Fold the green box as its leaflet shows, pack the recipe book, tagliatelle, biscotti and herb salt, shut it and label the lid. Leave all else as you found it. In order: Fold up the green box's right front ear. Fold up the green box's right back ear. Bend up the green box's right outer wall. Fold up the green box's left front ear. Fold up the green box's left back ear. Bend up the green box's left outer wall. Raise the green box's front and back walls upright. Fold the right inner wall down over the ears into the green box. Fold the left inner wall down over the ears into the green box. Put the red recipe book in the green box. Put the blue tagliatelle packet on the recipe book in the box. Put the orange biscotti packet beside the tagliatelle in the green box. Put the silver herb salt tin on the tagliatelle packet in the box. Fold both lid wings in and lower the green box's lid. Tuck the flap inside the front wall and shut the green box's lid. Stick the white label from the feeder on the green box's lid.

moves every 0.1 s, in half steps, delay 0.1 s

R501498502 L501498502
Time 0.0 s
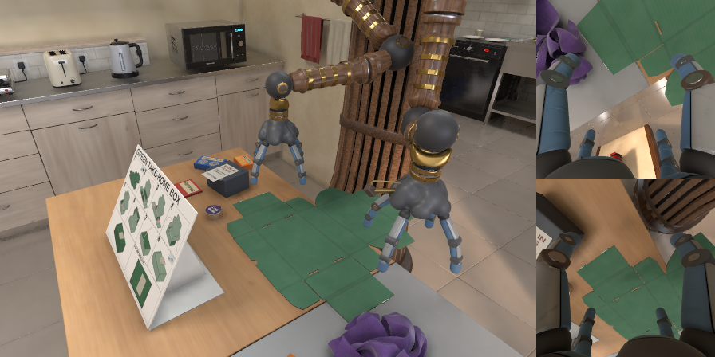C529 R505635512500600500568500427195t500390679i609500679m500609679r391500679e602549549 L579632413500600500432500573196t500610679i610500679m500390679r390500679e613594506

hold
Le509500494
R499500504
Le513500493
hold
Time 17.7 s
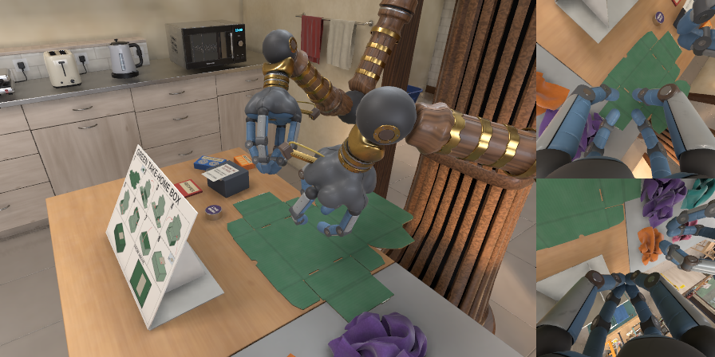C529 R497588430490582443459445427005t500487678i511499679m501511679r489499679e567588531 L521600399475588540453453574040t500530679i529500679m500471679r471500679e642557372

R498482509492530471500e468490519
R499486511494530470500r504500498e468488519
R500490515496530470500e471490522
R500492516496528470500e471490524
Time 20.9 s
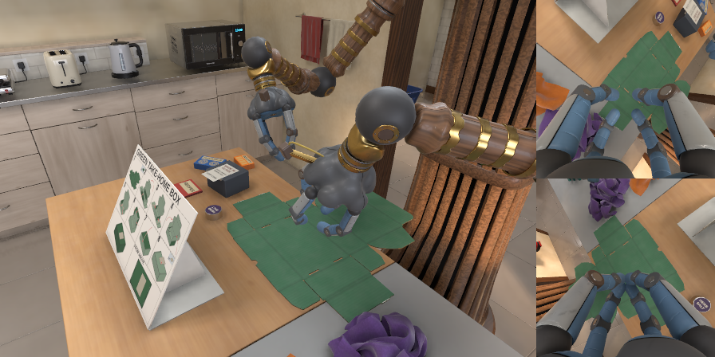C529 R507599466525585453444552564005t500487678i511499679m501511679r489499679e547579578 L521600399475588540453453575040t500530679i529500679m500471679r471500679e642557372

R507506513506508492500e494494508
R507504511504508493500e496496507
R507504511502506493500e495496505
R506502509503504495500e495496505
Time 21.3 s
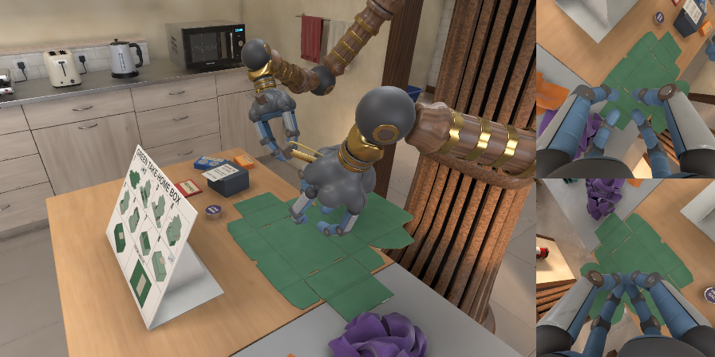C529 R508600469527585455451553569005t500487678i511499679m500511679r489499679e547578579 L521600399475588540453453575040t500530679i529500679m500471679r471500679e642557372

R506502507503504497500e495496503
hold
R503498503
R502498501499500498500
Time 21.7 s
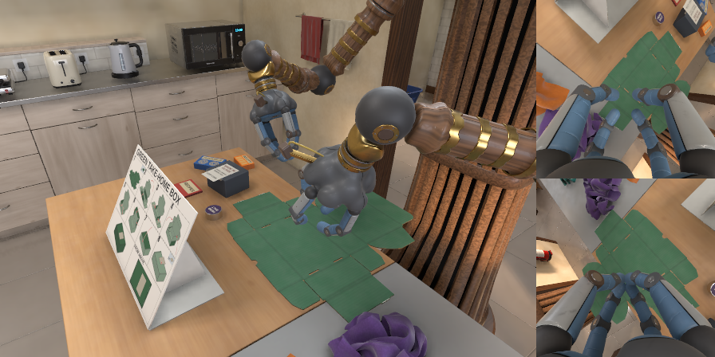C529 R509601470528585455454553572005t500487678i511499679m500511679r489499679e547578580 L521600399475588540453453575040t500530679i529500679m500471679r471500679e642557372

hold
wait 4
Ri496500498
R504498501
hold
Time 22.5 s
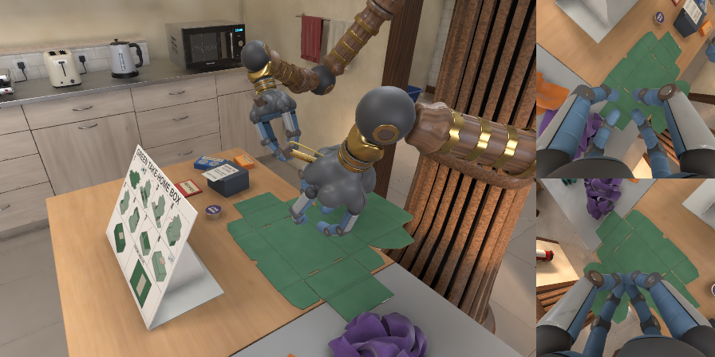C529 R509601470529585455455553571005t500487678i511499679m500511679r489499679e547578580 L521600399475588540453453575040t500530679i529500679m500471679r471500679e642557372

hold
hold
R502504499 L502502501
R502514499e493510498 L502512501e494510500
R502528501m501495498e494526500 L502528501e493526498
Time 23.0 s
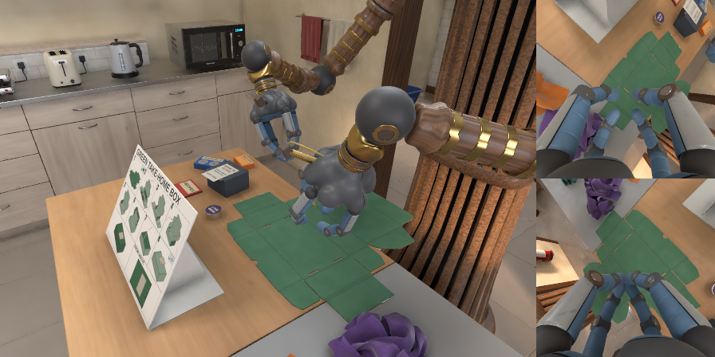C529 R509601470529585455455553571005t500487678i511499679m500511679r489499679e548578580 L521600399475588540453453575040t500530679i529500679m500471679r471500679e642557372

R501540502e496538499 L502540501e494538500
R502548499e499542496 L500548500e495542503
R502548501e501542496 L502548499e495542503
R502540501e498538499 L502540501e494538502
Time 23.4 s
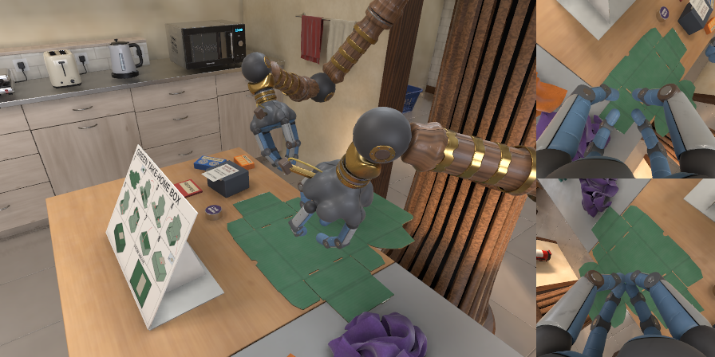C529 R509610470529585455455553571005t500487678i511498679m501511679r489499679e548586580 L521609399475588540453453575040t500530679i529500679m500471679r471500679e642565372

R502536501e496536499 L502536501e494536500
R502536501e495536497 L503536503e494536500
R502536501m500496497e495536497 L502536501e494536500
R502534499e493536498 L502534501e494536500
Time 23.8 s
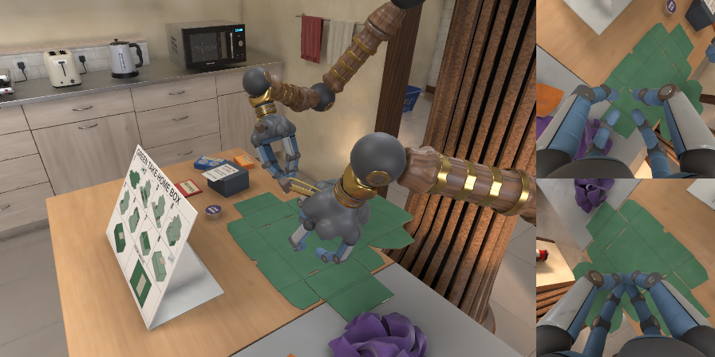C529 R509620470529585455455553571005t500487678i511498679m501511679r489499679e548595580 L521619399475588540453453575040t500530679i529500679m500471679r471500679e642574372

R502536499e493536498 L502536501e494538500
R502538501e496538499 L502538501e494538502
R502536501e496536499 L502536499e494536500
R502526501e489532499 L502526499e491532498
